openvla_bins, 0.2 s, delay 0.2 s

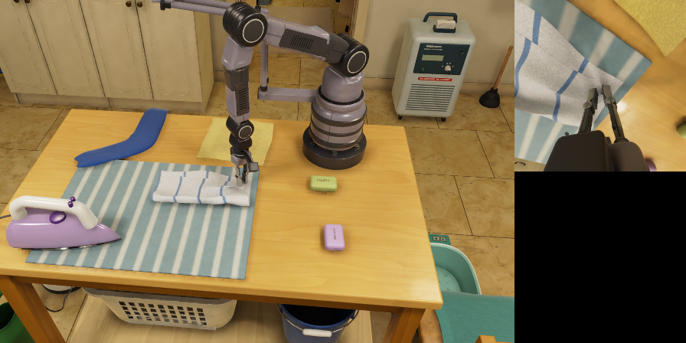R -45 25 1386, 1 73 68, 76 -45 47, 10. Camera 985, 0 -74 -68

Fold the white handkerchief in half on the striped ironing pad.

128 128 128 128 128 128 16
